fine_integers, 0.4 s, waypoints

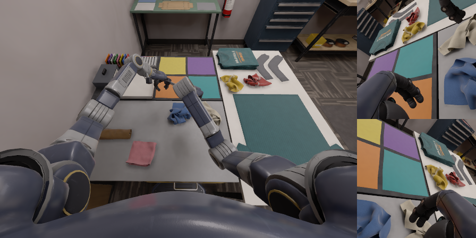R 542 -68 967, 0 0 -100, 84 -54 0, 27, tips 15 26 124, 24 67 126, 6 68 125, -10 40 66, -21 39 59. L 659 105 946, 0 0 -100, -47 88 0, 28, tips 15 -25 124, 24 -69 125, 6 -68 125, -10 -40 66, -22 -40 59. Base. Head 0 60. Camera 101 1 1526, 50 0 -87, 0 -100 0
54225,-6849,96708,-27535,-15080,40,2659,1497,2622,12449,2379,6747,12556,633,6815,12506,-976,4009,6576,-2103,3877,5948,65904,10454,94648,-7625,30440,-39,2835,1493,-2519,12405,2415,-6872,12487,627,-6836,12511,-983,-4004,6602,-2158,-3951,5919,0,0,0,17,10474

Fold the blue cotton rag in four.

54173,-6775,86554,-27532,-15076,54,2667,1506,2605,12454,2380,6667,12556,635,6808,12509,-982,4000,6577,-2071,3881,5948,65914,10535,84520,-7635,30451,-37,2850,1507,-2508,12404,2419,-6877,12485,624,-6799,12506,-989,-4007,6564,-2094,-3951,5854,-5,-2,1,40,10473
